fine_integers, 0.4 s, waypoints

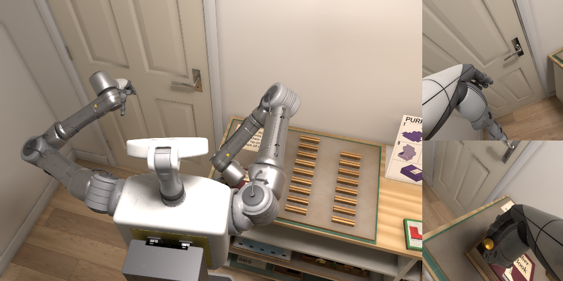R 448 -93 96, 0 -1 -100, 98 19 0, 31, tips 15 27 134, 26 74 136, 7 74 135, -11 43 72. L 585 336 397, 0 0 -100, -100 0 0, 104, tips 9 10 133, 25 -112 135, 7 -113 135, -11 -113 131. Base. Camera -467 -243 1523, 61 14 -78, 15 -99 -6
44779,-9325,9605,19940,24194,-89,3056,1475,2725,13387,2618,7411,13555,674,7391,13525,-1074,4328,7153,58488,33643,39720,22200,-22181,-4,10370,877,989,13310,2492,-11247,13485,653,-11255,13531,-1135,-11324,13129,0,0,0

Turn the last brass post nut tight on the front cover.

44905,-9445,9643,15460,27274,-13,3062,1446,2660,13391,2616,7415,13553,674,7462,13526,-1074,4300,7077,58501,33590,39715,22212,-22190,-18,10370,877,988,13310,2492,-11247,13484,654,-11254,13532,-1135,-11324,13129,-2,10,1
